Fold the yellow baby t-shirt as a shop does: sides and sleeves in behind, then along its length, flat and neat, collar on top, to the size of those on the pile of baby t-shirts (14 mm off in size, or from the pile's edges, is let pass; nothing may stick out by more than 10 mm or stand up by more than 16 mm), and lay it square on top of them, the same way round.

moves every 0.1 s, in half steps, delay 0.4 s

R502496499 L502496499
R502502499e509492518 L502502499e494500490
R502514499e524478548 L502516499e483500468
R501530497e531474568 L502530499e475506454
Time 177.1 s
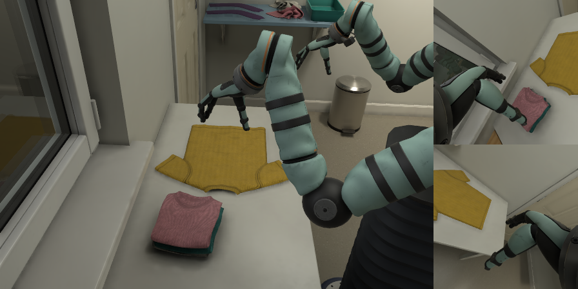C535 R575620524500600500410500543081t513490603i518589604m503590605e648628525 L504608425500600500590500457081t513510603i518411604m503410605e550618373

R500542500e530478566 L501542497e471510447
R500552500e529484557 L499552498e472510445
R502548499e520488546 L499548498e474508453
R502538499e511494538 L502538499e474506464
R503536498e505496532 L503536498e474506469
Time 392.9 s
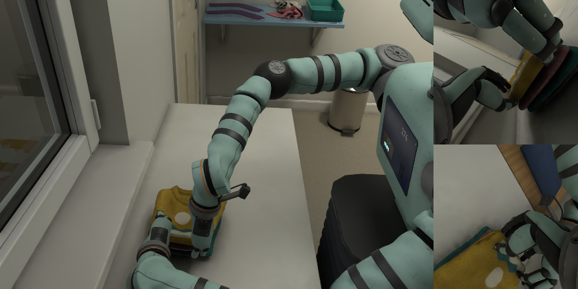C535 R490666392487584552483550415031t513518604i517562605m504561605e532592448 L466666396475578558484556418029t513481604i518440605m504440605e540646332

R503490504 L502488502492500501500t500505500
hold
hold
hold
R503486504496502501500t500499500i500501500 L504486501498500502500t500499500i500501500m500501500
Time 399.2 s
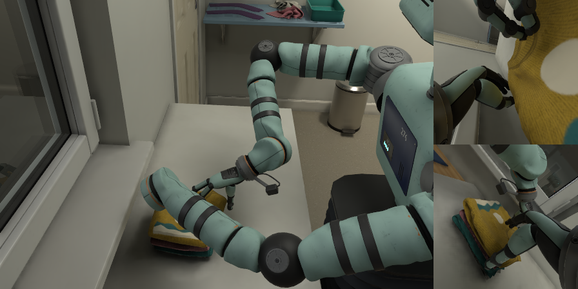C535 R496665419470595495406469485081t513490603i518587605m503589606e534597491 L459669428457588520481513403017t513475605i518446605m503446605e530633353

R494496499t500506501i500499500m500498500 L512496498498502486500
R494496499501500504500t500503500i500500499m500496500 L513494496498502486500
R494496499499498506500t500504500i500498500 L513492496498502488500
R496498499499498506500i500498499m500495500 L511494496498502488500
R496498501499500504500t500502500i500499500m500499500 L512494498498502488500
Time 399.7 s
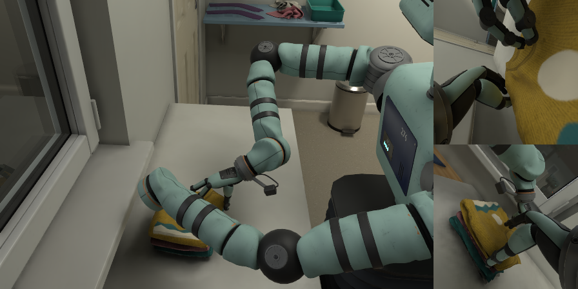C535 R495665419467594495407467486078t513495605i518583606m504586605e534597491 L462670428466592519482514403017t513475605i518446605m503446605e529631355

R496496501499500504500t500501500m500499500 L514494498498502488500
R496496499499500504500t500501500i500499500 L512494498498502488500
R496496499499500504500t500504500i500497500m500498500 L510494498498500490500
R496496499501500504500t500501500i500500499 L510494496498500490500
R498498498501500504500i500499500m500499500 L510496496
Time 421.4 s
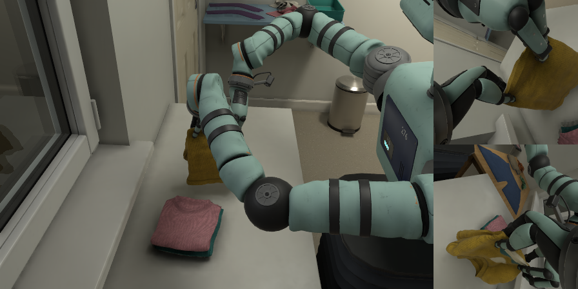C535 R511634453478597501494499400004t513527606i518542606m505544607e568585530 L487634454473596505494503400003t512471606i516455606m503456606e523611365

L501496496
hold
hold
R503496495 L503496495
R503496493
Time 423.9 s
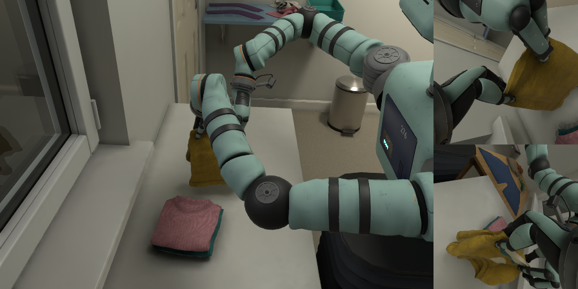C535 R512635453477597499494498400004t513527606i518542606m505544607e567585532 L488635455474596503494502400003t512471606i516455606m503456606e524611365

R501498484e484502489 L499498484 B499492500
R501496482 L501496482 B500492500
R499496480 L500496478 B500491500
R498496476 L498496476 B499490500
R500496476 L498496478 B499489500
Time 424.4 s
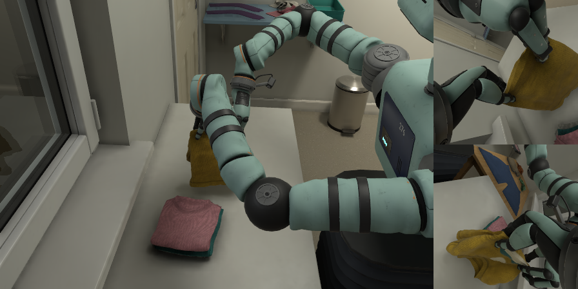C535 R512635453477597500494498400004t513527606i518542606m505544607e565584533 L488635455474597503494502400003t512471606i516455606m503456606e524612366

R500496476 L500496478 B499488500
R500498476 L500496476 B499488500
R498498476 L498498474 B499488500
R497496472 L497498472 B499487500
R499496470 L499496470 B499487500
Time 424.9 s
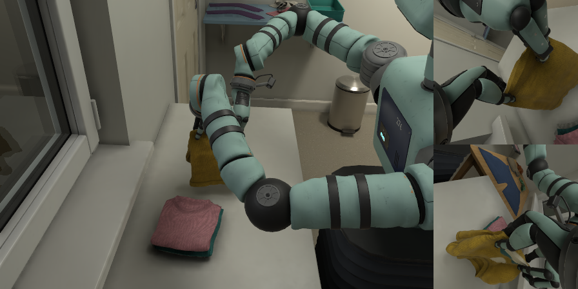C535 R512635453477597500495498400004t513527606i518542606m505544607e561585536 L488635454474597503494502400003t512471606i516455606m503456606e524613366

R499498470 L499496470 B499486500
R499496470 L497496470 B499486499
R497496470 L497498470 B499485500
R499498470 L498496468 B499485500
R498498468 L498496468 B499484500
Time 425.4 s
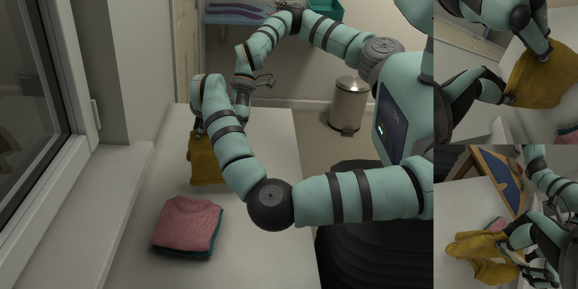C535 R512635453477597500494498400004t513527606i518542606m505544607e557585539 L488635454474597503494502400003t512471606i516455606m503456606e525614367

R498496468 L497498468 B499484500
R498496468 L496498468 B499484500
R497496468 L498496466 B499484500
R496496466 L498496466 B499484500
R498498464 L496498466 B499483500
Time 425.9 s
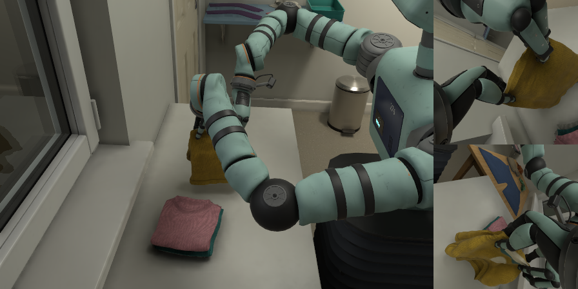C535 R512635453477597500494498400004t513527606i518542606m505544607e553585541 L488635454474597503494502400003t512471606i516455606m503456606e527615368

R498498464 L496498464 B498483500
R498496466 L498496466 B498483500
R498496466e483492472 L498496466 B499483499
R498498466e483496471 L498496466 B499482499
R496498466 L496496466 B499483500
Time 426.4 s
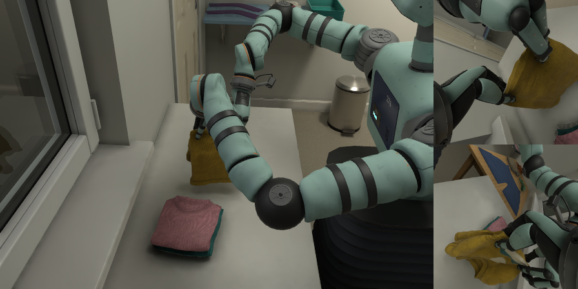C535 R512635453477597500494499400004t513527606i518542606m505544607e549585543 L488635454474597503494502400003t512471606i516455606m503456606e530615370

R496496466 L496498466 B499483500
R498496466 L496498464 B499483500
R498496466 L496496466 B499483500
R498496466 L498496466 B499483500
R498498466 L498498466 B498483500
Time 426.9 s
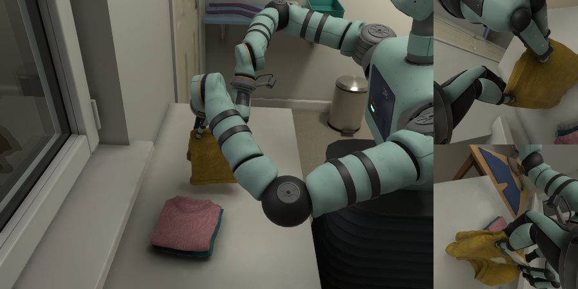C535 R512635453477597500494498400004t513527606i518542606m505544607e546584544 L488635454474597503494502400003t512471606i516455606m503456606e533616372

R498498468 L496498468 B498483500
R498496468 L498496468 B499483500
R497496470 L498496468 B499483500
R497498470 L497498470 B499484500
R497498470 L497496470 B499485500
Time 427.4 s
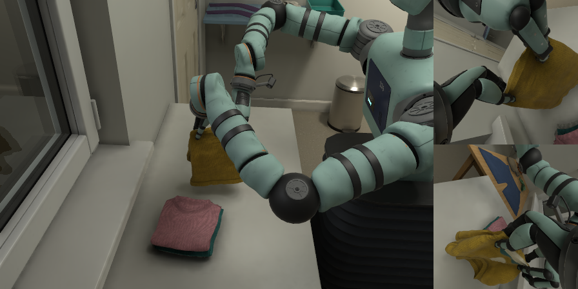C535 R512635453478597500494499400004t513527606i518542606m505544607e544584545 L488635454474597503494502400003t512471606i516455606m503456606e537616375

R499498470 L497496470 B499485500
R499496470 L497496470 B499485500
R499496472 L497496472 B499485500
R499496474 L497498474 B499485500
R498496476 L500498476 B499486500
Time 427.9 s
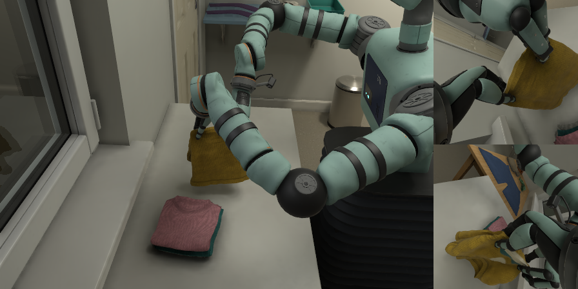C535 R512635453477597500494499400004t513527606i518542606m505544607e542585545 L488635454474597503494502400003t512471606i516455606m503456606e541616378

R498496476 L500496476 B499487500
R500498476 L497496474 B499487500
R500498476 L498496476 B499488500
R498496478 L499496480 B499489500
R499496480 L499496480 B499489500
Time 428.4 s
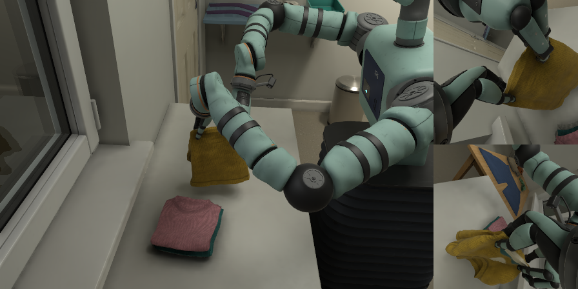C535 R512635453477597500494499400004t513527606i518542606m505544607e542585546 L488635455474597503494502400003t512471606i516455606m503456606e544616381

R501498482 L500498480 B499489500
R501496484 L501498484 B499490500
R499496484 L499496484 B500491500
R499496484 L499496484 B500491500
R500498486 L500498486 B499492500
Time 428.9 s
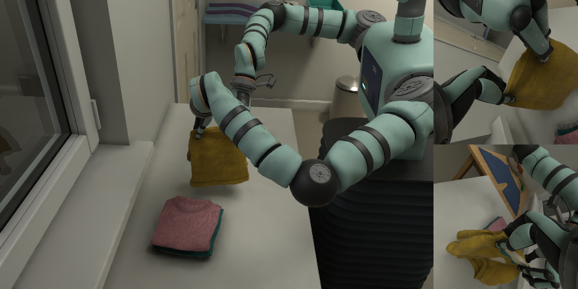C535 R512635453477597500494499400004t513527606i518542606m505544607e543586546 L488635454475597503494502400003t512471606i516455606m503456606e547615384

R500496490 L500496488 B499493500
R502496489 L502494489 B500494499
R502496489 L501496492 B500494500
R501498492 L499498492 B499495500
R501498494 L501496494 B499495500
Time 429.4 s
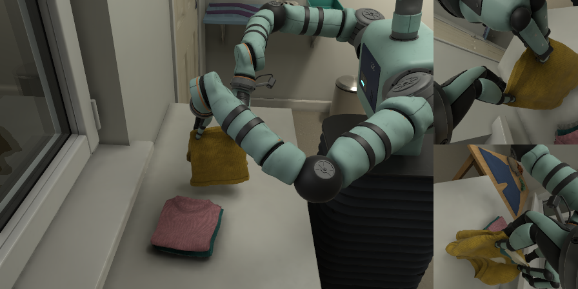C535 R512635453477597500494498400004t513527606i518542606m505544607e543586546 L488635454475597503494502400003t512471606i516455606m503456606e549615387

R503496495 L503496495 B500496500
R504496497 L503496495 B500497500
R502496498
B500499500
L502496500
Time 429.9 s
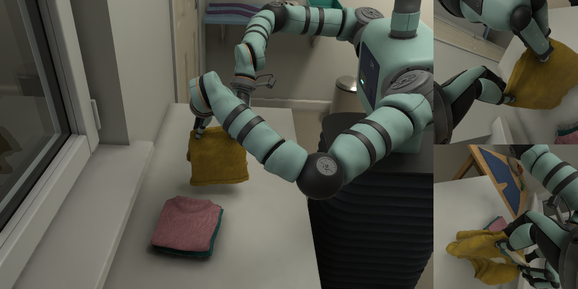C535 R512635453477597500494499400004t513527606i518542606m505544607e544586546 L488635455475597503494502400003t512471606i516455606m503456606e550615389

hold
hold
hold
hold
hold
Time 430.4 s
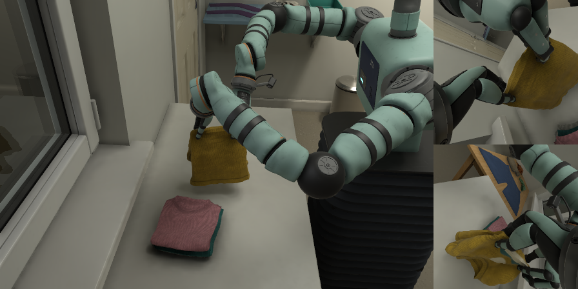C535 R512635453477597500494498400004t513527606i518542606m505544607e544586546 L488635455475597503494502400003t512471606i516455606m503456606e550615389

hold
hold
hold
hold
hold
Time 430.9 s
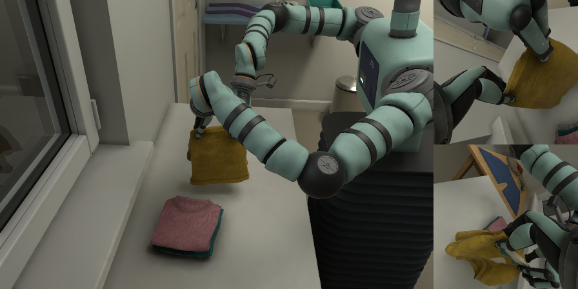C535 R512635453477597500494498400004t513527606i518542606m505544607e544586546 L488635455475597503494502400003t512471606i516455606m503456606e550615389

hold
hold
hold
hold
hold
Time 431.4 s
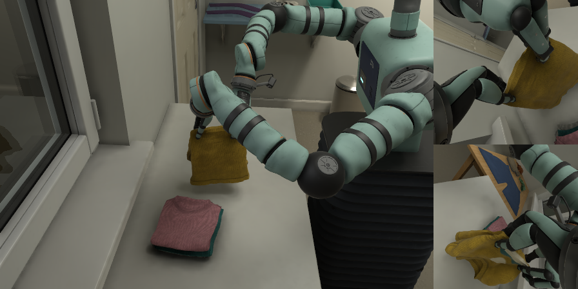C535 R512635453477597500494498400004t513527606i518542606m505544607e544586546 L488635455475597503494502400003t512471606i516455606m503456606e550615389

hold
hold
hold
hold
R503500504488500500500 L503498504488500500500
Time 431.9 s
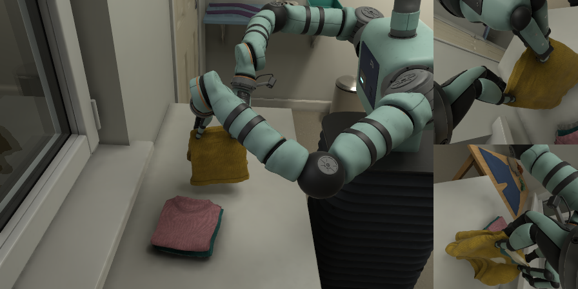C535 R512635453477597500494498400004t513527606i518542606m505544607e544586546 L488635455475597503494502400003t512471606i516455606m503456606e550615389

R503502506476500502500 L503502506476500502500
R504502510472500503500 L503504508472500503500
R504504510472500501500 L503504508472500503500
R505506507474500501500 L503504508474500501500
R505508505474500503500 L503506508476500500500
R503508506476500502500 L503506506476500502500
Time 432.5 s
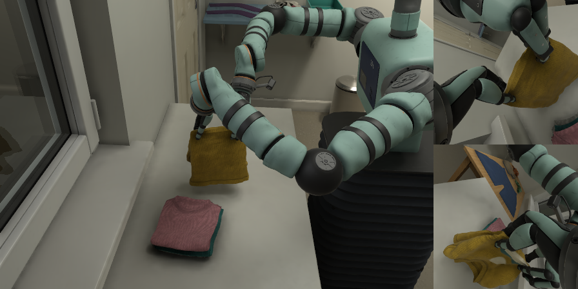C535 R512636453476596487494485401004t513527606i518542606m505544607e543591552 L488636455473596490494488401003t512471606i516455606m503456606e548611391

R503508508476500502500 L503506508476500502500
R505508507476498502500 L504506510478500502500
R504510510478500502500 L504508510478500502500
R504510511480500501500 L504510510478500502500
R506512511478500502500 L504510511478498502500
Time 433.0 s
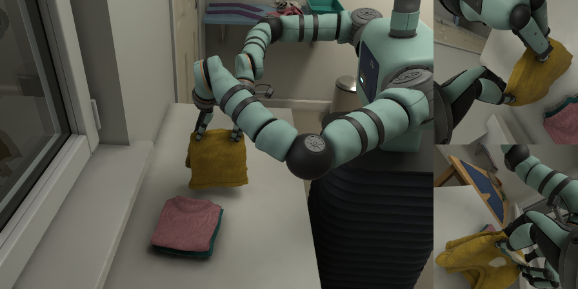C535 R512638454475590464494462408004t513527606i518542606m505544607e545603561 L488638456472591468494465406003t512471606i516455606m503456606e544607396

R504512513478500502500 L505512515480500501500
R505514517480500500500 L505512519480500501500
R507514519480498500500 L505512519480500501500
R509512519482498501500 L503512520484500501500
R507512519486500502500 L504514522486500500500
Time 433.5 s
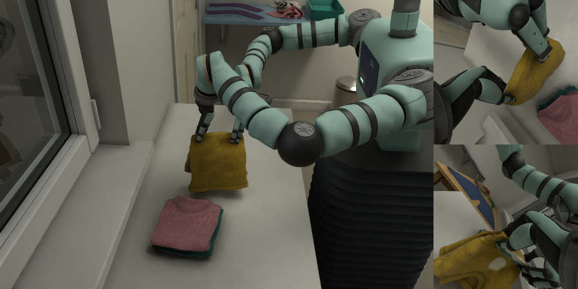C535 R512642456474582449495446416004t513527606i518542606m505544607e548615567 L489641457471583452495448414003t513471606i516455606m503456606e540604403

R507514519490502502500 L506512521488500502500
R508512521492500501500 L506510521492500501500
R506510523494500501500 L506510523
R506510525496500501500 L505510526498500500500
R507510527 L505510528496500501500
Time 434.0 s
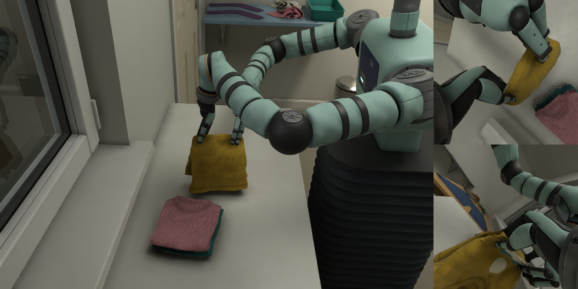C535 R513646461474572436496433426004t513527606i518542606m505544607e554627573 L489646462471574439496435424003t513471606i516455606m503456606e537604411

R505510530498500500500 L505510530
R506508532496500501500 L506510532
R507510529 L506510532
R507512529 L505510530498500500500
R505512528 L505512528
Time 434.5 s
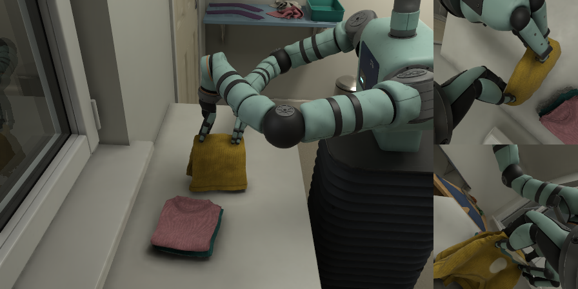C535 R513650467473570434496430428004t513527606i518542606m505544607e561637577 L490649469470571436496432427003t513471606i516455606m503456606e535605418

R505514528 L507514527
R506516525 L507516527
R506516525e517510513 L505518526502500500500
R505518526502500500500e516508511 L505518526
R504518524 L506518525
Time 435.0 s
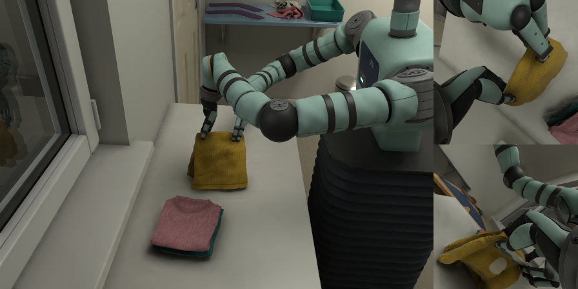C535 R514654476473569432496429429004t513527606i518542606m505544607e568643581 L491654478471570435496432427003t513471606i516455606m503456606e535607426

R504520524502500500500 L506518523502500502500
R504520524 L504520522
R504520522 L504520522
R503520520502500500500 L503518520502502500500
R503520518 L503518520
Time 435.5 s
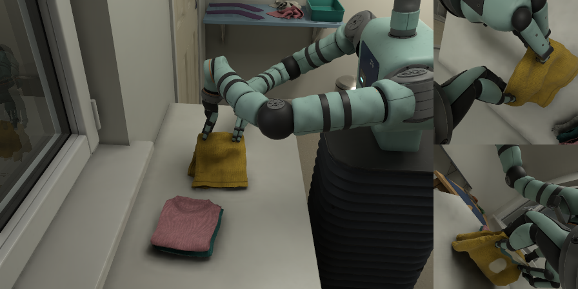C535 R515659483473569433496430429004t513527606i518542606m505544607e573646585 L492659485471571436496432427003t513471606i516455606m503456606e535611432

R503520518 L505520517
R505520517 L505522515502500502500
R505520515502500500500 L505522515
R502520514 L503520516
R502520514 L502518514
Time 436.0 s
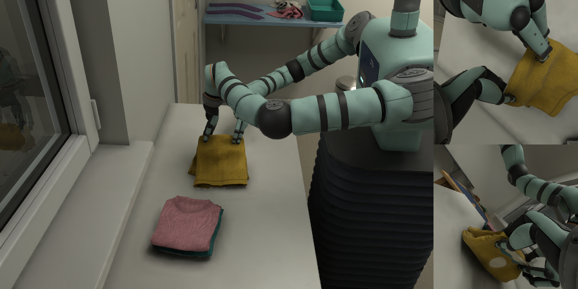C535 R516666489474570434496431428004t513527606i518542606m505544607e578650586 L492666491471572437495433426003t513471606i516455606m503456606e536614438

R504520513502500500500 L504518511502500500500
R504518511 L504518510
R503518508 L504518510
R501518508502500502500 L503518508502500502500
R501518508 L503516508
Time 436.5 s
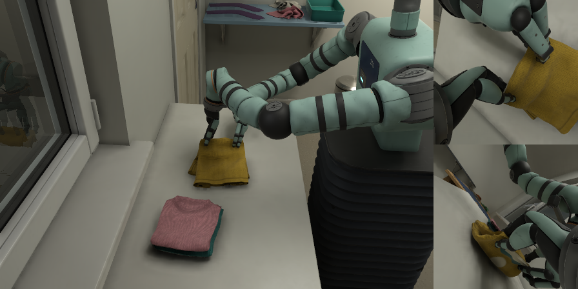C535 R516672493474571435496431427004t513527606i518542606m505544607e582653586 L492672495470573438496434425003t513471606i516455606m503456606e537618442

R503514506502500500500 L503514504502500500500
R504508501 L502508502
hold
hold
hold
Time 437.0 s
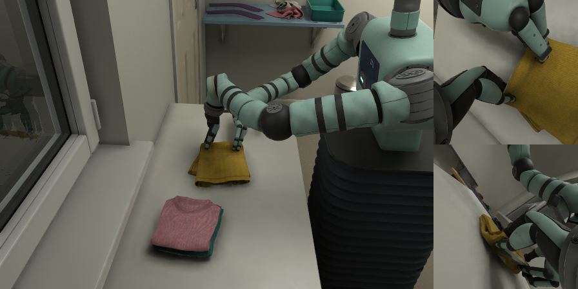C535 R516678496473572436496433426004t513527606i518542606m505544607e584655585 L493678498471574439496435424003t513471606i516455606m503456606e538620445

R501494496t502521493i498488495m499493496 L501494494t502478492i501512495m501506497
R501494494t501516495i499494497m499496497 L502492489t501485495i501508497m501503498
Rt500504498i500507501m499505499 Lt500498498i501497499m501495499
Rt500497498i499513500m500512499 L501496496t499506498i500488500m500489499
Rt500496498i499516500m500512499 Lt499507498i499489499m500489499
Rt500495499i499516498 Lt499507499i499491499m500491500
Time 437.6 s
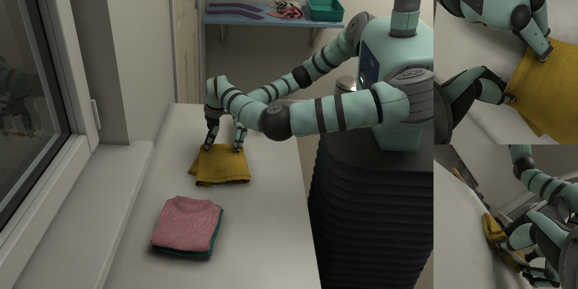C535 R516679496474572436496433426004t513527606i518542606m504544607e584655585 L492678498471574439495436424003t513471606i518455606m503456606e538621444

Rt500498500i500505499m500502500 Lt500503499i500498499m500497500
Rt500498500m500501500 Lt500503500i500498500m500498500
R502496500502500500500t500498500i500498500m500501500 L502496500502500502500
R502496502504500499500t500496500i500501500m500503500 L502496502504500501500t500504500i500497500m500497500
R503496504504500499500i500503500m500503500 L503496504504500499500t500503500i500497500
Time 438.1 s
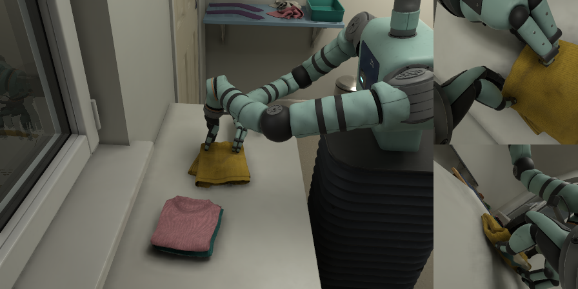C535 R516679496474572436496433426023t512523604i517560605m504557605e584655585 L492678497471574439495436424022t512477604i517443605m503443605e538621444

R503496506504500501500t500497500m500503500e490488512 L503496506504500499500t500503500i500497500m500497500
R503494508506500501500t500496500i500504500m500504500e490486512 L503496508506500499500t500503500i500497500m500497500
R501494508506500499500i500502500e494488509 L503496508t500503500i500497500m500497500
R501494508504500499500t500495500i500504500m500505500e495490507 L503494508504500501500t500505500i500496500m500496500
R503494508504500499500t500497500i500502500m500502500 L503494508506500501500t500503500
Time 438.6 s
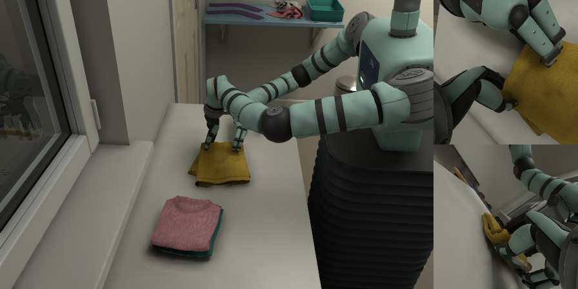C535 R516679497474574438495435424027t512520604i517560605m504559605e583653587 L492678498471575441495438422028t512481604i518440605m503440605e538621444

R503492508506500501500t500495500i500505500m500504500 L503492508508500499500t500505500i500496500m500496500
R503492508508500501500t500498500i500502500m500502500 L503492508508500499500t501503500
R504490510510500498500t501497500i500503500m500503500 L503490508508500501500t501503500i500497500m500497500
R503488508510500498500 L503488508508500501500
R503492504 L503490504506500501500m500499500
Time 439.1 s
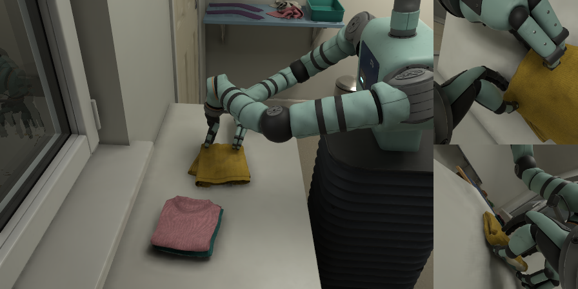C535 R517678499474577441495438421037t512515604i518564605m504564605e582650591 L493677501471578445495442419038t512486604i518436605m503435605e538621444

hold
R502496500
hold
R502494500502500502500m500499500 L502494500502500500500t500499500i500501500
R504484501508500501500 L503484504506500499500m500501500
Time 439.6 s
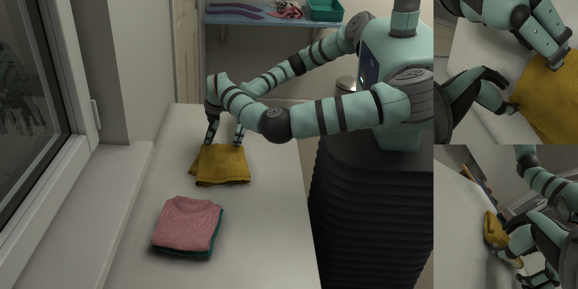C535 R517676502474581447495444417044t513511604i518567605m504568605e580645594 L493676503471582450495447415044t513489604i518432605m503432605e538621442

R504472501514502502500t500502500i500499500 L501474506512500500500m500500501
R504466499516502501500t500501500 L501470504516500499500t500495500i500503500m500501500
R505468495516502501500 L500470500516502499500t500500501i500500501
R505470491516502501500i500499500m500499500 L501470494516502499500i500501500
R503470485518502501500 L500470486516500499500t500501500
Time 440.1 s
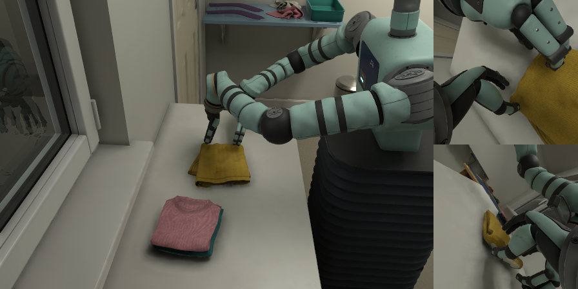C535 R517674502473583452495449414043t513511604i518567605m504567605e577640596 L493673504471584454495451413043t513488604i518433605m503432605e538621441

R502470477518500501500t500505500i500497500m500498500 L500472478516500499500m500501500
R503472471516500501500t500502500i500499500m500499500e458456481 L499472474516502497500t500499500m500502500
R502472467516502499500t500504500i500497500m500498500e461464474 L499474470514502498500t500496500i500503500m500501500
R500474467518502499500t500499500i500499500m500499500 L498476468514500500500t499500500i500500501
R502478465518502501500i501500500 L498478468514500500500i500500501m500501500
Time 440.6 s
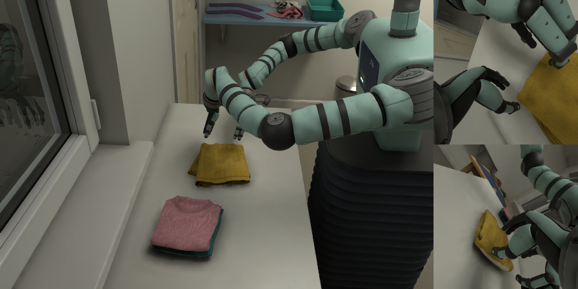C535 R517666500472590466494463407040t513513604i518566605m504566605e568626598 L492666502472590468494465407041t513487604i518435605m503433605e537620432

R502482465516502501500t499499500i500501500 L500482467516502499500t500501500i500499500
R502486467516502499500 L498486468516502499500
R503490469516500499500 L498490468514500498500t500499500i500501499
R503492469516500501500 L499492470514500498500
R503494469516502501500i500499500 L499494470514500500500
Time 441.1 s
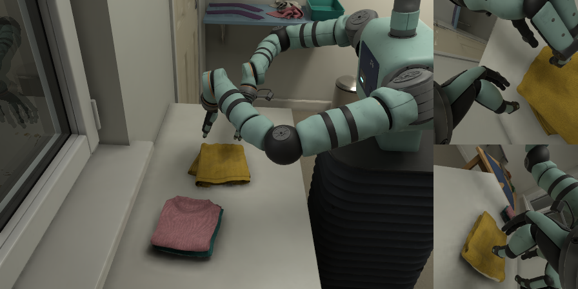C535 R517661491471594483492480402038t513514604i518564605m504564605e558618589 L491660494472595483492480402039t513486604i518435606m503435605e539622420

R503494469516502501500 L499494470516502499500
R501494469516500501500 L499494470516502499500
R500494467516500501500 L498496468514500500500
R502494467516502501500 L498496468514500498500
R502496467516502499500t500501500 L498496468516502497500t500495500i500502500m500501500
